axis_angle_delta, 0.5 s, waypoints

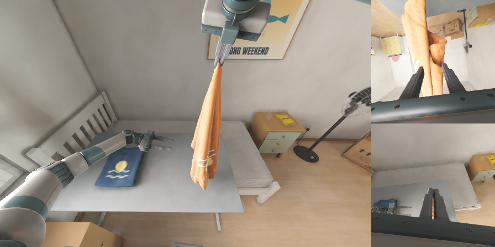R 594 -60 814, 67 0 -75, -14 -98 -12, 5. L 611 143 341, -1 -99 -17, 100 -1 0, 50. Base. Camera 141 10 921, 76 7 -65, 9 -100 0

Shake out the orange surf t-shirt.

right position: 0.0 -0.1 0.0; rotation: -0.35 -0.25 0.90 0.1; gripper: 0.3
left position: 0.5 -7.1 -3.3; rotation: -1.00 0.01 0.01 11.5; gripper: 4.7
base: 0.0 0.0 0.0
